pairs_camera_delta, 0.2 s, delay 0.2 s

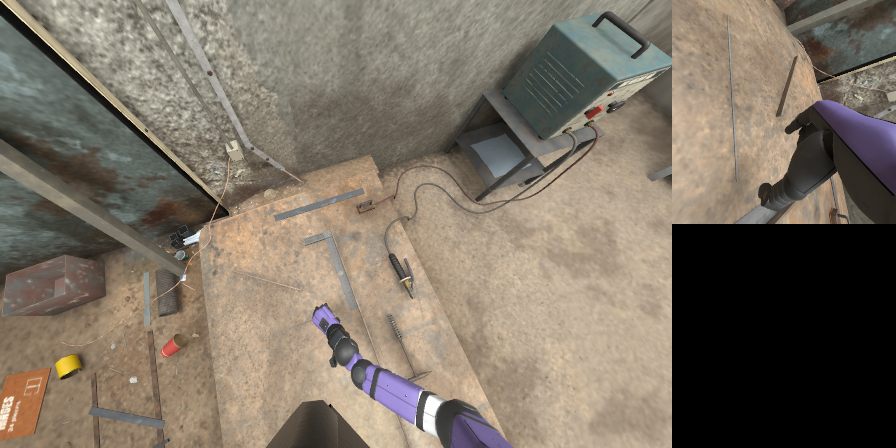R -39 364 909, 18 3 98, -89 -42 17, 49, tips 15 1 122, 16 93 121, 6 36 87, -9 31 78, -18 32 70. Base. Camera 1081, 0 -36 -93

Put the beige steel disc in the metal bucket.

position x=+1 y=+0 z=+0 rotation rx=-0.1 ry=+0.0 rz=+0.0 grip=+1 thumb thumb_x=+0 thumb_y=-1 thumb_z=+1 index index_x=+0 index_y=+0 index_z=+0 middle middle_x=+0 middle_y=+0 middle_z=+0 ring ring_x=+0 ring_y=+0 ring_z=+0 little little_x=+0 little_y=+1 little_z=+1 | base forward=+117 left=-64 turn_left=+6.0
